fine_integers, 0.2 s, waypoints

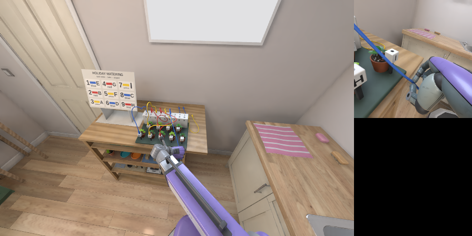R 492 327 929, 44 4 -90, 35 -93 13, 0, tips 17 38 104, 19 55 103, 7 32 72, -8 29 66, -18 31 59. Base. Head 18 43. Camera 34 199 1686, 70 23 -68, 31 -95 0
49158,32668,92904,29615,5787,6935,0,1741,3823,10368,1933,5535,10310,689,3244,7205,-809,2859,6631,-1779,3119,5877,0,0,0,3201,7437

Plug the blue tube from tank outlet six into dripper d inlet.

48921,32637,92659,29615,5793,6921,755,1746,2723,10418,1727,6783,10517,688,3440,8106,-814,2905,7262,-1775,3158,6592,2,1,-1,3201,7437
